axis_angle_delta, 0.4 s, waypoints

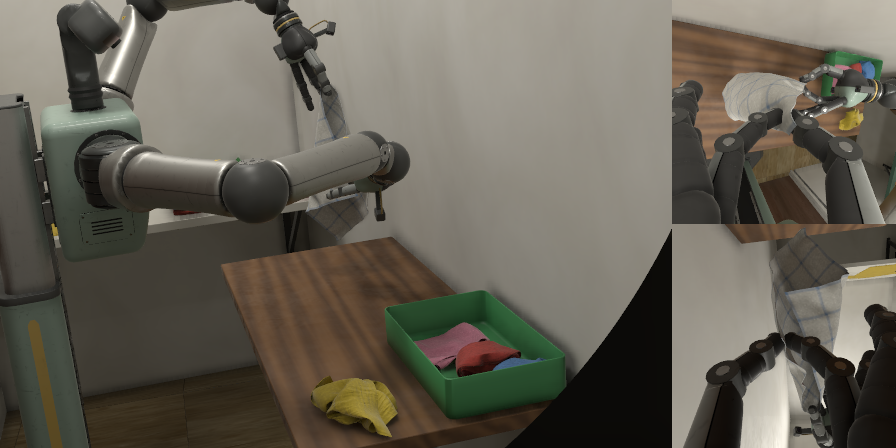R 574 -112 249, 11 93 -34, -99 12 0, 0, tips 0 -8 146, 23 77 145, 0 7 148, -23 84 143. L 546 31 423, 30 -42 -86, -7 -91 42, 0, tips 0 8 146, 23 -78 145, 0 -7 149, -23 -87 141. Base. Camera -3 -1859 686, 27 92 -27, 95 -30 -9

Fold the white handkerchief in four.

right position: 0.7 -2.1 0.4; rotation: -0.98 0.07 0.16 9.2; thumb: 0.0 1.1 -0.5; index: 0.0 0.1 0.0; middle: 0.0 -1.6 -0.8; ring: 0.0 0.5 -0.3
left position: 0.9 0.4 -2.0; rotation: -0.13 -0.37 -0.92 12.3; thumb: 0.0 -1.1 -0.5; index: 0.0 0.0 0.0; middle: 0.0 1.8 -0.9; ring: 0.0 0.0 0.0
base: 0.0 0.0 0.0
